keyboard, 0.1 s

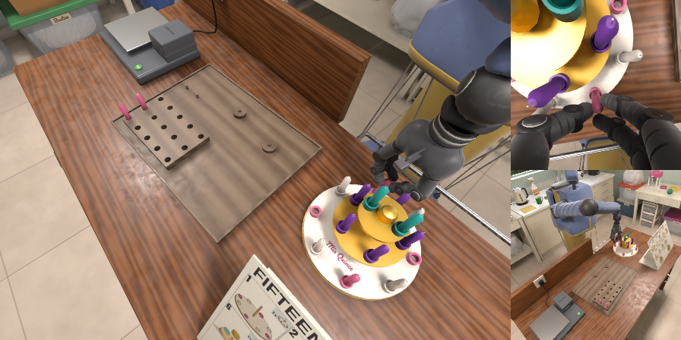R 296 496 260, -2 100 6, -45 -6 89, 2, tips 0 -14 176, 15 15 179, -15 6 176. Camera 594, 0 86 50, 100 0 0

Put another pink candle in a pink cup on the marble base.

> f2 x2
